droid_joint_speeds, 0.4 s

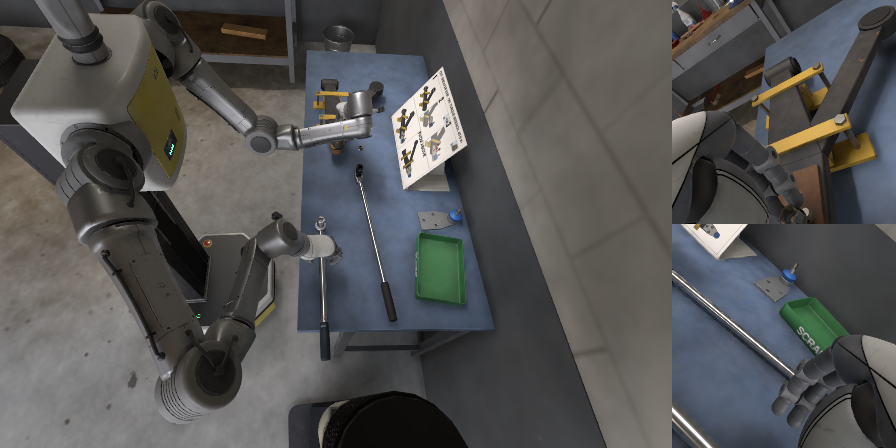R joints 43 69 -87 134 8 -63 90, 486 -228 145, 0 0 -100, 99 17 0, 43, tips 14 21 134, 25 81 135, 7 80 136, -11 81 131. L joints 36 -7 11 72 -48 -112 94, 622 320 135, 0 1 -100, 27 -96 -1, 10, tips 16 -37 134, 26 -63 136, 7 -62 135, -11 -47 60. Torso joints 873. Base. Camera 442 -614 1025, 10 49 -87, 99 -8 7

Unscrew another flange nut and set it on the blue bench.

[-0.01, 0.00, 0.00, 0.00, -0.01, 0.01, 0.00, 0.58, 0.000, 0.000, 0.000, 0.000, 0.000, 0.000, 0.000, 0.000, 0.000, 0.000, 0.000, 0.000, -0.02, 0.30, -0.61, -0.14, 0.64, 0.46, -0.37, 1.00, 0.000, 0.000, 0.000, 0.000, 0.000, 0.000, 0.000, 0.000, 0.000, 0.000, 0.000, 0.000, 0.002, 0.000, 0.000, 0.000]
